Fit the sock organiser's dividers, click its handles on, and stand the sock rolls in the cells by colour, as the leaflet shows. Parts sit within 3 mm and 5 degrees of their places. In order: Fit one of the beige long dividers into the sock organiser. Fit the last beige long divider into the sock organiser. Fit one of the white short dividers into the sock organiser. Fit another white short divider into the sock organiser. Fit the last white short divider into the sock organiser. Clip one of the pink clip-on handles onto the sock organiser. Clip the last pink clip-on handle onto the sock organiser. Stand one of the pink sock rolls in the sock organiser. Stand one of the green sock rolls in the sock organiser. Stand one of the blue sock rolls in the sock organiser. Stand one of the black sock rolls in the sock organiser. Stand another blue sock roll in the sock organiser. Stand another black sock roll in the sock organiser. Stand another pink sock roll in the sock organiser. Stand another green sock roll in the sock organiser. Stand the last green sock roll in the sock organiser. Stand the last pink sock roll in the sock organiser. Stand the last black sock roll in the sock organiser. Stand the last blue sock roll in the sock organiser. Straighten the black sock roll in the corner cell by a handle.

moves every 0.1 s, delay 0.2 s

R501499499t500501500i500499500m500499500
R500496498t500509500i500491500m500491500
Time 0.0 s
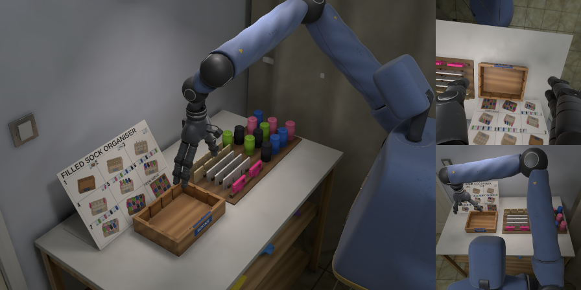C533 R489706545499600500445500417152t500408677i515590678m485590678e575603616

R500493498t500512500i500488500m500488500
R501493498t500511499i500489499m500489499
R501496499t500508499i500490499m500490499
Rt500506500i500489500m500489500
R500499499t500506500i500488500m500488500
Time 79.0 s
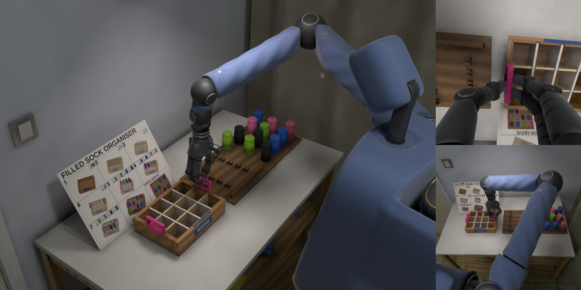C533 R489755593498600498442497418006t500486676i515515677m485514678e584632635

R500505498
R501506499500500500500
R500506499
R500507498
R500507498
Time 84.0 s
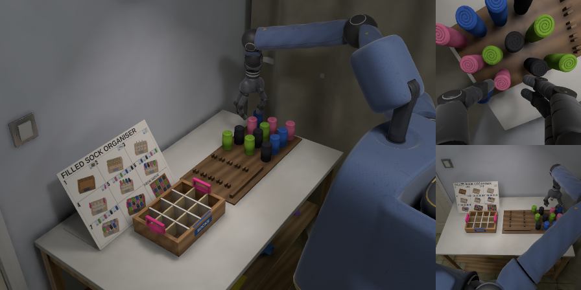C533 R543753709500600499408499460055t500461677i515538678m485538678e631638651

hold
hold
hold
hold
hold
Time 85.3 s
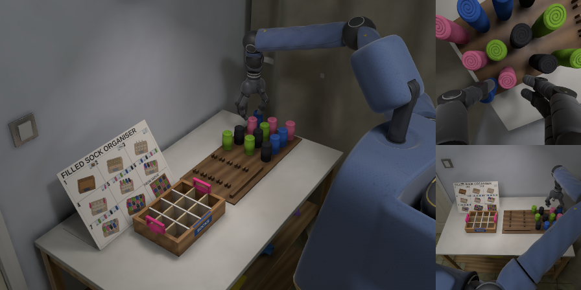C533 R543755712500600500408500460055t500461677i515538678m485538678e631640651

R501513498t500504500i500496500m500495500
R500510499t500505500i500495500
R500505499t500505500i500495500m500494500
R500501498t500505500i500495500m500494500
R500500498t500505500i500495500m500494500
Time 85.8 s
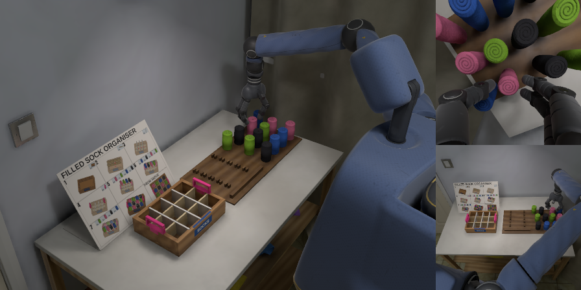C533 R544762712500600500408500460049t500464677i515535678m485535678e631642652

Rt500505500i500495500m500494500
Rt500500499i500495500m500499500
Rt500503499i500499499m500498499
Rt500506498i500498499m500496498
R500496499t500507499
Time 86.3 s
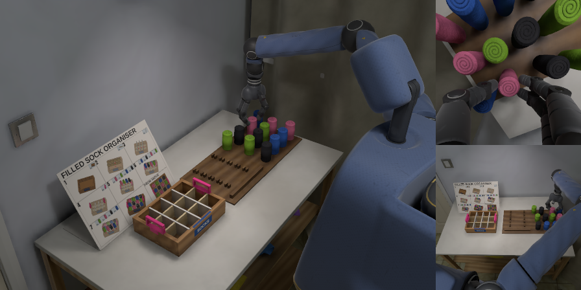C533 R544763712500600500408500460039t500468677i515529678m485529679e631643652

R500488499t500505499m500497499
R500476498
R500462497t500503499
R498452495e496479495
R491450485e495477494
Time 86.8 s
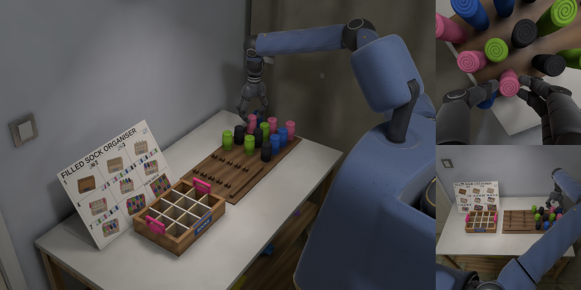C533 R544757712500600500408500460037t500469676i515529678m485529678e632639651

R483457473e491480494
R476469462e490484494
R472479455
R470488452e484487494
R470493451i500497499e480483492
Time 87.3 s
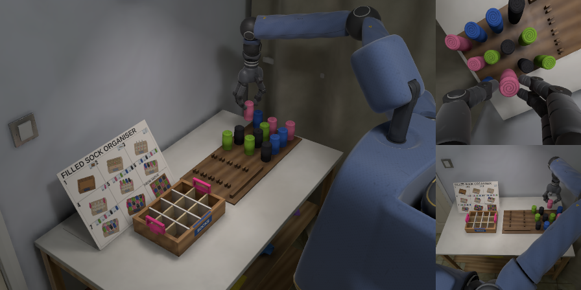C533 R537737700500600500408500460037t500470676i515529678m485528678e631627648

R469496451e479489493
R469497451e479498496
R470499451i500498500e479502497
R470499451e477503497
R469499451e474501495
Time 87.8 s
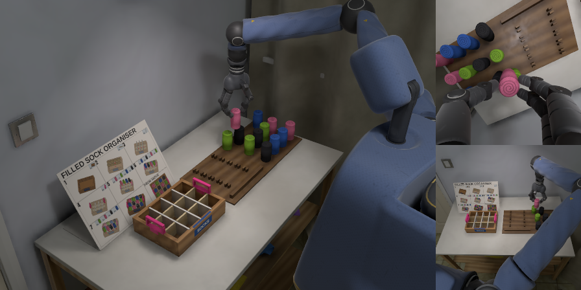C533 R522734677500600501408500460036t500470676i515529678m485528678e624622645

R469498451
R469498450500499500500
R470498451e470494489
R470499451e467486484
R470498451e467490485
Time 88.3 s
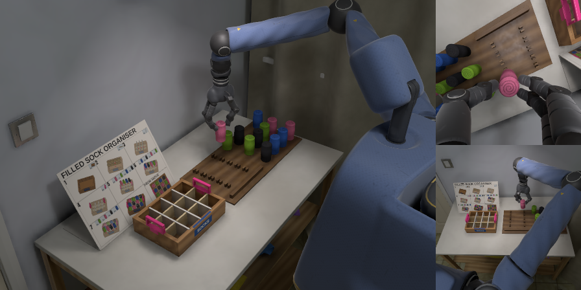C533 R504734650500600501409501459036t500470676i515529678m485528678e608620640

R469498451e468499488
R469499452e468503488
R470500452e467504487
R469498451e466504485
R469498451e465504484
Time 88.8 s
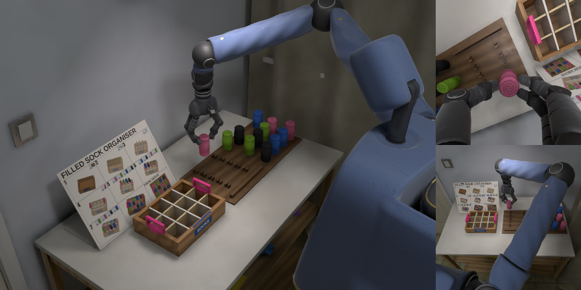C533 R490734627500600501409501459036t500470676i515529678m485528678e594616634

R469498450e464504482
R469499451e465504481
R470499451e464506479
R470499451i500497499e464506478
R470499451e464506476
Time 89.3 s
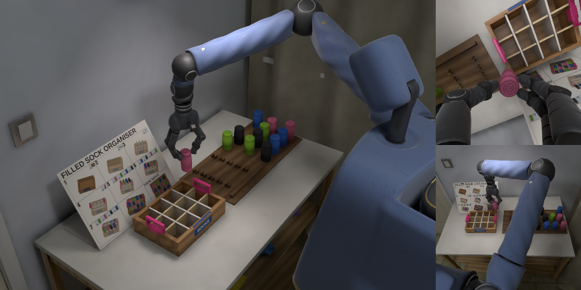C533 R473734602500600501409500459036t500470676i515529678m485528678e576617624

R469499451e464506474
R469499451e464507472
R469498451t500502500i500499500m500498500e465497465
R470499452e466491460
R474500458e471495465
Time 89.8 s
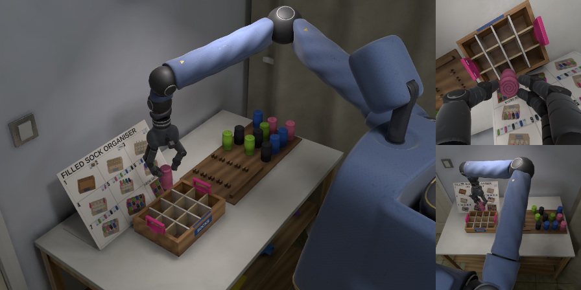C533 R457735577500600500409501459036t500470676i515528678m485528678e557618611

R480502466t500503499i500498499
R487504479t500504499i500497499
R493504489
R498502495m500497499
Rt500503500i500498500
